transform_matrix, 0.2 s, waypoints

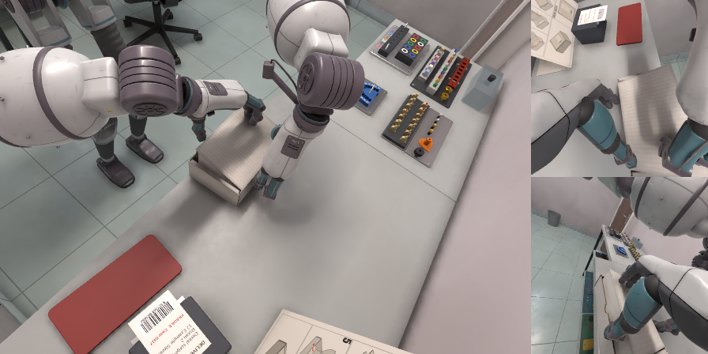R 664 -103 953, 4 19 -98, 43 88 19, 100, tips 21 -2 153, 30 118 155, 5 118 155. L 791 -91 929, -27 40 -88, -31 83 47, 115, tips 21 10 153, 30 -126 155, 6 -126 154. Base. Camera 926 -480 1498, -18 50 -85, 80 58 18
right matrix: -0.900 0.434 0.038 0.664 0.433 0.881 0.193 -0.103 0.051 0.190 -0.980 0.953; gripper: 0.100; thumb: 0.021 -0.002 0.153; index: 0.030 0.118 0.155; middle: 0.005 0.118 0.155
left matrix: -0.912 -0.309 -0.269 0.791 -0.397 0.827 0.397 -0.091 0.100 0.469 -0.877 0.929; gripper: 0.115; thumb: 0.021 0.010 0.153; index: 0.030 -0.126 0.155; middle: 0.006 -0.126 0.154
base: 0.000 0.000 0.000

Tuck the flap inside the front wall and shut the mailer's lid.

right matrix: -0.906 0.423 0.029 0.663 0.421 0.890 0.172 -0.103 0.047 0.168 -0.985 0.951; gripper: 0.101; index: 0.030 0.118 0.154
left matrix: -0.912 -0.309 -0.269 0.790 -0.397 0.827 0.397 -0.091 0.100 0.469 -0.877 0.928; index: 0.030 -0.126 0.154
